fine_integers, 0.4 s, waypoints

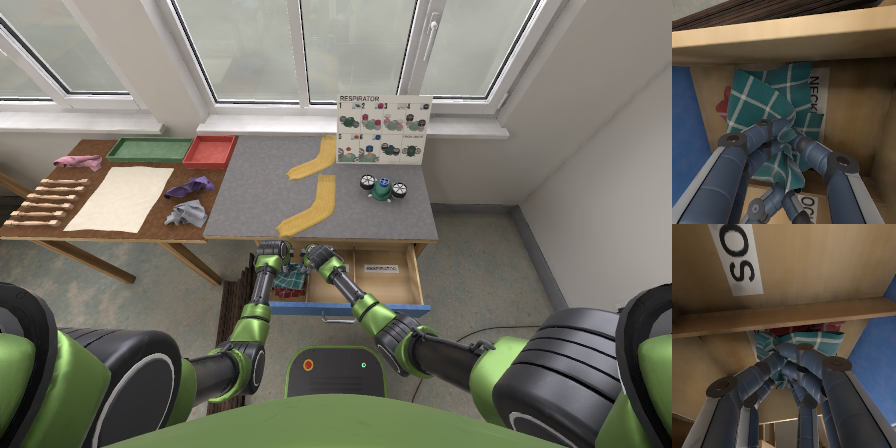R 481 138 675, -7 41 -91, -100 -2 7, 0, tips 0 -8 144, 12 3 146, -12 3 147. L 484 207 656, -17 2 -98, 97 -14 -18, 0, tips 0 9 146, 12 -3 146, -12 -3 147. Base. Head 0 57. Camera 103 1 1601, 54 0 -84, 0 -100 0
48060,13817,67538,-20240,20140,5075,0,0,-841,14448,1152,349,14582,-1151,337,14673,48420,20678,65636,-22695,-19681,1746,0,0,853,14610,1152,-283,14614,-1151,-309,14715,0,0,0,17,9992

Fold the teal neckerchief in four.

48193,13805,66994,-20275,20240,5065,0,0,278,13936,1151,-421,14230,-1152,-605,14199,48630,20614,64885,-22691,-19681,1732,0,0,-1944,12964,1151,1702,13491,-1152,1828,13541,-34,-40,-1,17,9988
